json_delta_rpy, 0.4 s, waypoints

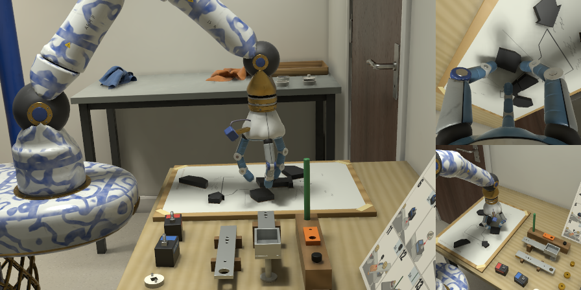R 510 41 46, 0 1 -100, -22 97 1, 47, tips 0 -32 147, 27 16 147, -27 15 146. Base. Camera 495 -1090 454, -7 96 -28, 100 6 -5

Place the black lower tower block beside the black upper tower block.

{"arm": {"position": {"x": -6.0, "y": -7.4, "z": -9.4}, "rotation": {"roll": -0.1, "pitch": 0.2, "yaw": 4.7}, "thumb": {"thumb_x": 0.0, "thumb_y": -0.3, "thumb_z": 0.0}, "index": {"index_x": 0.8, "index_y": -0.3, "index_z": 0.1}, "middle": {"middle_x": 0.5, "middle_y": -0.6, "middle_z": -0.2}}, "base": {"forward": 0.0, "left": 0.1, "turn_left": 0.0}}
